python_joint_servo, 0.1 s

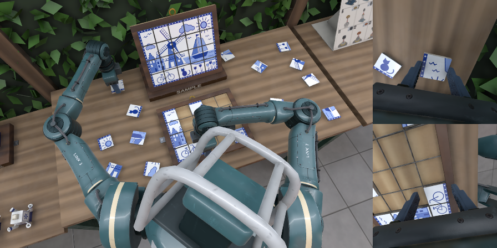R joints 90 14 -81 116 93 -98 -9, 315 9 57, 1 0 -100, -94 -35 -1, 69. L joints 94 46 -89 61 90 -95 -57, 574 384 55, 1 0 -100, 95 32 0, 54. Torso joints 265. Base. Camera 4 25 864, 43 6 -90, 5 -100 -4
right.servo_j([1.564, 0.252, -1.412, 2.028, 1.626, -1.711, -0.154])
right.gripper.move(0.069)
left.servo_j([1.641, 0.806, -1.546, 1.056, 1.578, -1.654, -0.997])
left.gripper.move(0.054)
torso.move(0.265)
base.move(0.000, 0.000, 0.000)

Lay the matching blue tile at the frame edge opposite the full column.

right.servo_j([1.553, 0.446, -1.382, 2.101, 1.641, -1.732, -0.265])
left.servo_j([1.640, 0.884, -1.524, 1.341, 1.595, -1.679, -0.623])
left.gripper.move(0.046)
